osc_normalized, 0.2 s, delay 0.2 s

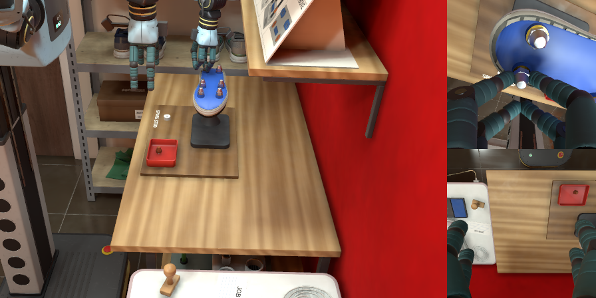R 360 -200 418, 0 0 -100, 0 100 0, 112, tips 19 -66 131, 19 66 131, -19 66 131, -19 -66 131. L 487 227 237, -13 -4 -99, 32 -95 -1, 12, tips 19 14 131, 19 -14 130, -19 -7 128, -19 6 128. Base. Camera 496 -1264 940, 4 82 -57, 100 -2 5

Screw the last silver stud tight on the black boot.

[0.000, 0.000, 0.000, 0.000, 0.000, 0.000, -1.00, 0.000, 0.000, 0.000, 0.000, 0.000, 0.000, 0.000, 0.000, 0.000, 0.000, 0.000, 0.000, 0.021, 0.041, 0.000, -0.003, 0.000, -0.650, 1.00, 0.000, 0.000, 0.000, 0.000, 0.000, 0.000, 0.000, 0.000, 0.000, 0.000, 0.000, 0.000, 0.000, 0.000, 0.000]
